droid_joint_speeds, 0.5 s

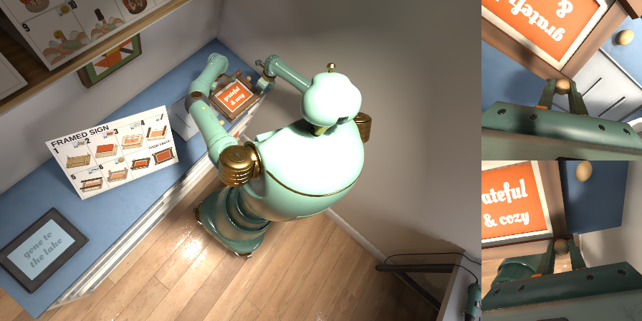R joints 52 26 -53 82 89 -118 50, 512 -189 835, -1 0 -100, 49 -87 0, 26. L joints 76 7 -88 51 101 -92 -59, 569 73 835, 0 0 -100, -75 66 0, 26. Torso joints 349. Base. Camera -138 515 1986, 25 -35 -90, -37 -89 24

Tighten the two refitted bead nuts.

[0.00, 0.01, -0.01, 0.01, 0.01, 0.00, 2.11, 1.00, -0.06, 0.00, 0.14, 0.01, -0.10, -0.08, -2.07, 0.99, 0.000, 0.000, 0.000, 0.000]
